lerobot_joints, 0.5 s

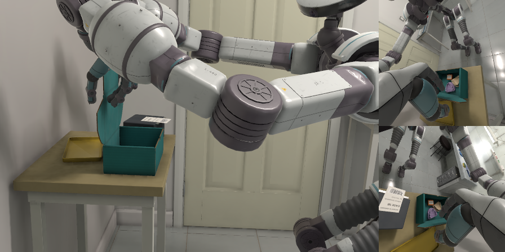R joints 128 26 -71 80 114 -88 -90, 800 25 214, 35 16 -92, -75 64 -17, 40, tips 21 27 153, 29 88 155, 6 89 154. L joints 118 44 -55 79 112 -106 -103, 799 262 214, 34 -16 -93, 74 66 16, 40, tips 21 -28 153, 30 -88 154, 6 -88 154. Torso joints 274. Base. Camera 531 1334 431, 4 -97 -25, -100 -5 3
{"right_j1.pos": 127.8, "right_j2.pos": 25.5, "right_j3.pos": -71.5, "right_j4.pos": 79.7, "right_j5.pos": 113.8, "right_j6.pos": -88.3, "right_j7.pos": -89.6, "right_grip.pos": 34, "right_thumb_x.pos": 21.4, "right_thumb_y.pos": 27.5, "right_thumb_z.pos": 153.2, "right_index_x.pos": 29.5, "right_index_y.pos": 87.9, "right_index_z.pos": 154.5, "right_middle_x.pos": 5.6, "right_middle_y.pos": 88.6, "right_middle_z.pos": 154.5, "left_j1.pos": 118.1, "left_j2.pos": 44.5, "left_j3.pos": -55.0, "left_j4.pos": 79.5, "left_j5.pos": 111.6, "left_j6.pos": -106.4, "left_j7.pos": -103.2, "left_grip.pos": 34, "left_thumb_x.pos": 21.4, "left_thumb_y.pos": -27.5, "left_thumb_z.pos": 152.7, "left_index_x.pos": 29.6, "left_index_y.pos": -87.9, "left_index_z.pos": 154.4, "left_middle_x.pos": 6.0, "left_middle_y.pos": -87.8, "left_middle_z.pos": 154.2, "t1.pos": 274.4, "forward.pos": 0.0, "left.pos": 0.0, "turn_left.pos": 0.0}

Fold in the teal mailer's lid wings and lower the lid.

{"right_j1.pos": 124.8, "right_j2.pos": 26.7, "right_j3.pos": -71.5, "right_j4.pos": 82.1, "right_j5.pos": 111.9, "right_j6.pos": -85.1, "right_j7.pos": -87.6, "right_grip.pos": 34, "right_thumb_x.pos": 21.5, "right_thumb_y.pos": 26.9, "right_thumb_z.pos": 152.6, "right_index_x.pos": 29.4, "right_index_y.pos": 87.6, "right_index_z.pos": 154.6, "right_middle_x.pos": 5.7, "right_middle_y.pos": 88.6, "right_middle_z.pos": 154.1, "left_j1.pos": 114.5, "left_j2.pos": 45.6, "left_j3.pos": -54.5, "left_j4.pos": 81.1, "left_j5.pos": 110.5, "left_j6.pos": -103.5, "left_j7.pos": -103.4, "left_grip.pos": 34, "left_thumb_x.pos": 21.6, "left_thumb_y.pos": -27.5, "left_thumb_z.pos": 152.7, "left_index_x.pos": 29.6, "left_index_y.pos": -88.1, "left_index_z.pos": 154.4, "left_middle_x.pos": 6.0, "left_middle_y.pos": -87.8, "left_middle_z.pos": 154.3, "t1.pos": 274.4, "forward.pos": 0.0, "left.pos": 0.0, "turn_left.pos": 0.0}
